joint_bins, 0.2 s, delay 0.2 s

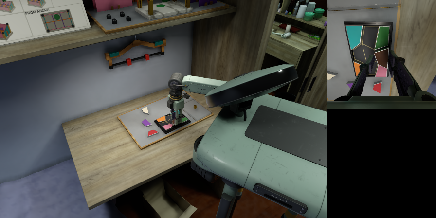R joints 103 109 -77 118 -67 93 132, 534 -260 63, 0 0 -100, -91 41 1, 36. Torso joints 589. Base. Camera 41 593 943, 43 -64 -63, -84 -54 -2

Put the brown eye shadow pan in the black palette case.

128 127 127 129 127 127 128 64 128 128 128 128
